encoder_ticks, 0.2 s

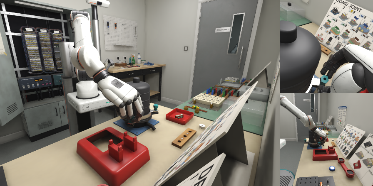R joints 18 21 101 34 55 -80, 659 -34 88, -10 24 -96, 93 37 -1, 30, tips 21 41 176, 34 92 178, 9 92 178, -14 57 94, -31 56 84. Torso joints 465. Base. Camera 1123 -361 361, -74 61 -29, 63 77 1
2253,2293,3192,2435,2669,1138,30,21,41,176,34,92,178,9,92,178,-14,57,94,-31,56,84,465,0,0,2048

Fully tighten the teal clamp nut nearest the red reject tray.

2253,2292,3192,2435,2669,1138,30,21,40,177,34,91,178,9,92,178,-14,57,94,-30,55,84,465,0,0,2048
